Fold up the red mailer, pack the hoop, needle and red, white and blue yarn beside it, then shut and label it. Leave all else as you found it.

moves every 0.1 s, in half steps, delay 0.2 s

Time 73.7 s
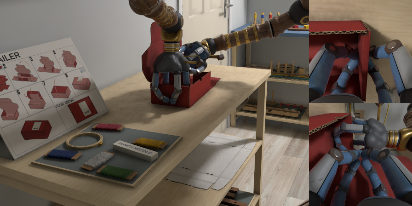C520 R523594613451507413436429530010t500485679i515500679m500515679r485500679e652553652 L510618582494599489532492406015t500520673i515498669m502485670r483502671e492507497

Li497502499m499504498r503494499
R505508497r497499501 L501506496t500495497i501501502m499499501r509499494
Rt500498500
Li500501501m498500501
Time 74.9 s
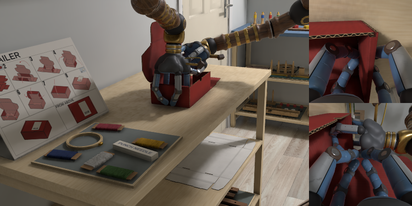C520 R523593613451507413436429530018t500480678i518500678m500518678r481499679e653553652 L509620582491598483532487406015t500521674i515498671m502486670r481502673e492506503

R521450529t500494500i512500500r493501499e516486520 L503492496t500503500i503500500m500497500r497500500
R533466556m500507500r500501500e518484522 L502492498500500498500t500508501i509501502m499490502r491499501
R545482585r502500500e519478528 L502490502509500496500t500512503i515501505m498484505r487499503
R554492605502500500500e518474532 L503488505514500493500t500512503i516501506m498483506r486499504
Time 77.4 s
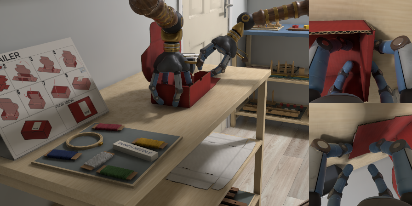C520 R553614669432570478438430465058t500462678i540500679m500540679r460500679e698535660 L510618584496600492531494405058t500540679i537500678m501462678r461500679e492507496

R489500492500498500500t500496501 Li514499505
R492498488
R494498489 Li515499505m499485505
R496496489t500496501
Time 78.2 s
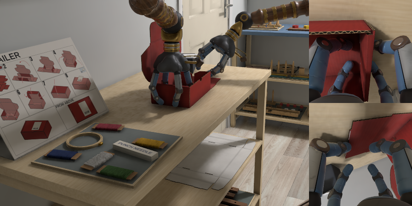C520 R551613667433571478438430464062t500458679i540500679m500540679r460500679e696536661 L510618584496600492531494405059t500540679i537500678m501462678r461500679e492507496

R496476489t500503500 Li518499505
R495472487t500504499 Lm497483505
R493472484t500505499 Li519498505
R494474482t500506498
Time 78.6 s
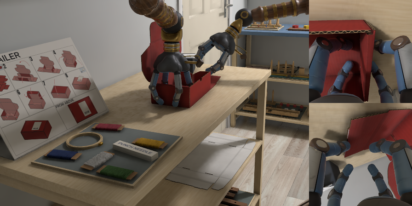C520 R551609667433571478438430464065t500455681i540500679m500540679r460500679e697535661 L510618584495600492531494405059t500540679i538500678m501461679r461500679e491507496

R490472480t500507498
R487468475 Lm497484504
R484466468t500506498
R482466461t500505498
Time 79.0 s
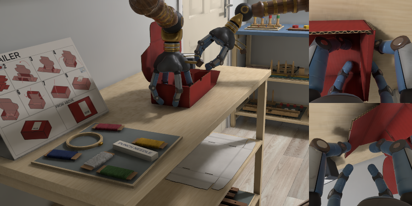C520 R550603665433571479438431464062t500458680i540500679m500540679r460500679e698534662 L510618584496600492531494405060t500540679i540500679m500460679r461500679e491507496

R486478470
R491492484 Lm498485504
R495498493t500501500 Li517500505
Rt500500501 Lm498486504
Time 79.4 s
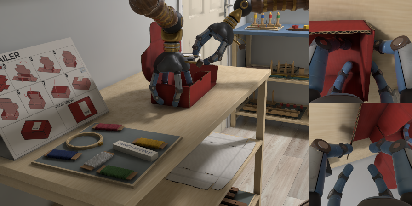C520 R547597660433571478438431464057t500463678i540500679m500540679r460500679e697534662 L510618584496600492531494405062t500540679i540499679m500459679r461500679e492507496

R497498495t500499501 Li516500505
R490490481 Lm498487504
R481480463t500499500
R476484450t500499500 Lm498488504
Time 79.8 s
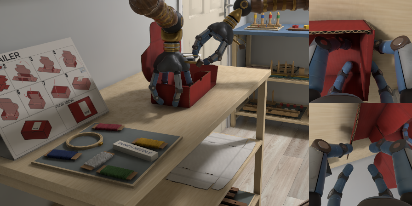C520 R547597659433571478438430464058t500462678i540500679m500540679r460500679e697534662 L510618584496600492531494405062t500540679i540500679m500458679r461500679e491507496

R472492447t500498501
R476504450t500498501
R478516457t500498501 Li515500504m498489504
R484520468
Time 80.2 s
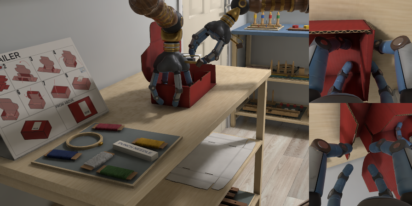C520 R542594649433571478438430464059t500461679i540500679m500540679r460500679e694537661 L510618584496600493531494405062t500540679i541500679m500458679r461500679e491507496

R494522480 Lm498490504
R513530505e506482520
R533540529498500500500e518456543
R532536533488498489500t500498500e499454553 Li514499504m498490503
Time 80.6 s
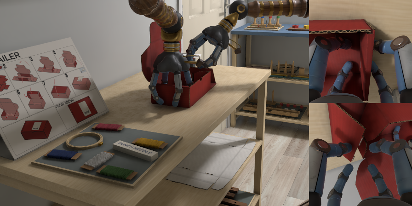C520 R540599644433571478438430464060t500461679i540500679m500540679r460500679e691541658 L510618584496600493531494405062t500540679i541500679m500459679r461500679e491507496

R514526521476496479500e464462556
R500520510471494473500 Lm498491503
R498520510469492473500t500501500e437490536
R500520510469492473500e434504521
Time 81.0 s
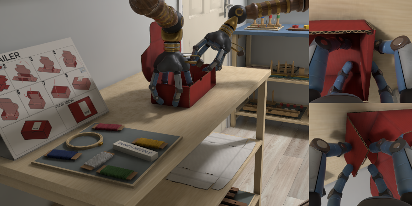C520 R545607650441574468431433472061t500459679i540500679m500540679r460500679e690532668 L510618584495600493531494405062t500540679i541500679m500459679r461500679e491507496

R500518508469492473500r500501500e430502520
R500520508469492473500e424496521 Li513499504m499492503
R498520508471494473500e421496518
R496512501481496484500r501501500
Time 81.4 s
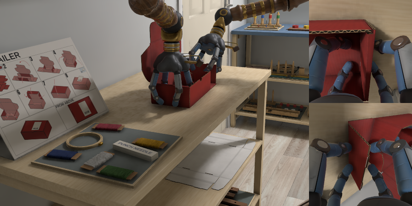C520 R546611652459574446420443483060t500460679i540500679m500540679r460500679e676531674 L510618584496600493531494405061t500540679i541500679m500459679r461500679e491507496

R495504493493498494500
R497490487500500498500 Li513498504m499492503
R495478483504500499500
R490472478509500498500 Li512498504
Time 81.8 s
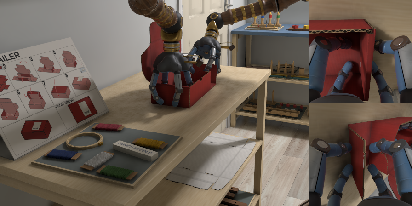C520 R545613652468570437414450487060t500460679i540500679m500540679r459500679e665531676 L510618584496600493531494405061t500540679i541501679m500459679r461500679e491507496

R488468471511500494500r503502499 Lm499493503
R483464464514498493500t500501500
R482464457516498491500r504503499e471462531 Li512497504m500493503
R480468451519500490500
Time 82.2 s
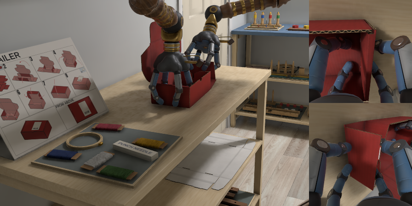C520 R544607649471576442412454484061t500459679i540500679m500540679r458498679e665527679 L510618584496600492531494405061t500540679i540501679m499459679r461500679e491507496

R477474446520500490500r505504499
R475480444520498492500r505505499
R475484444518498492500t500502499 Lm502493503
R477492446514500493500r505506499 Li512496504
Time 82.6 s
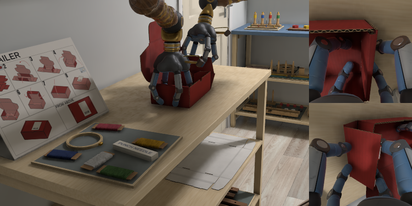C520 R540600642478587457409466477062t500459679i540500679m501540679r458498679e658517687 L510618584496600492531494405060t500540679i540501679m498460679r461500679e491506496

R478498448509500496500t500502500i499499500m498499500r505506500
R483490454505498497500t500502499i496499499m498496498r502503500e459496500 Lm503493502
R486476460t500500501i499499500m499499500r499500502e467492501
R486464468t500499500m500499500r498498501e477490503 Lm503493502
